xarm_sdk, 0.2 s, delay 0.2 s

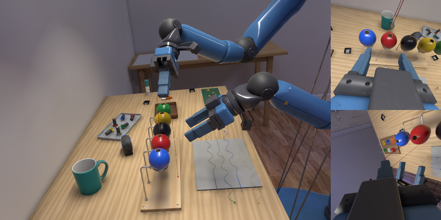R 657 201 322, 18 77 -61, -20 -58 -79, 0. L 591 230 214, 85 -11 -52, -13 -99 0, 68. Camera 640 879 591, 2 -90 -43, -99 3 -11
right.set_servo_cartesian([656.9, 200.8, 322.0, -127.9, 2.7, -15.7])
right.set_gripper_position(0)
left.set_servo_cartesian([591.1, 230.3, 214.4, -179.8, -59.0, -7.9])
left.set_gripper_position(615)

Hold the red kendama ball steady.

right.set_servo_cartesian([664.0, 200.3, 321.9, -127.9, 2.7, -15.9])
right.set_gripper_position(4)
left.set_servo_cartesian([619.1, 210.6, 195.4, -180.2, -61.0, -3.6])
